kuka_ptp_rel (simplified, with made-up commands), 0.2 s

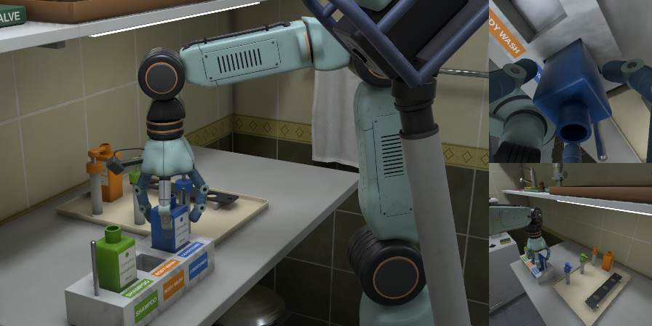R joints -3 -14 101 -1 80 96, 363 15 957, -2 0 -100, -5 -100 0, 67, tips 0 -42 146, 34 21 146, -36 23 146. Torso joints 21. Base. Camera 280 1101 1428, -4 -95 -32, -100 4 0

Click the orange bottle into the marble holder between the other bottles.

GRIP(71.8)
SET_index({index_x -0.4, index_y -0.9, index_z 0.3})
